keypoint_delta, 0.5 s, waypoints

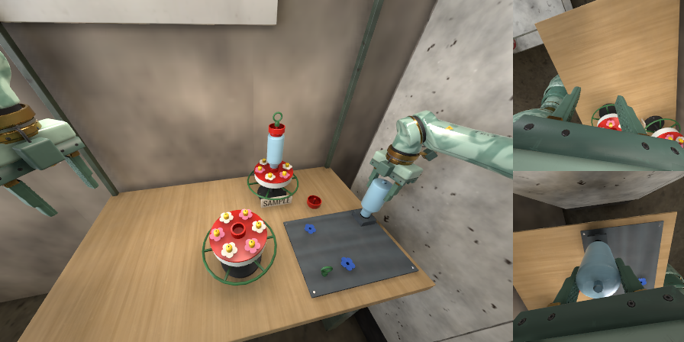R 396 388 397, 0 100 0, 30 0 -95, 56. L -340 225 219, 0 100 1, 31 -1 95, 60. Base. Head 0 38. Camera 542, 0 61 79, 100 0 0

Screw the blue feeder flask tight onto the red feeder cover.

R336406452504499490498499509 L500500500 B500500500 E499500
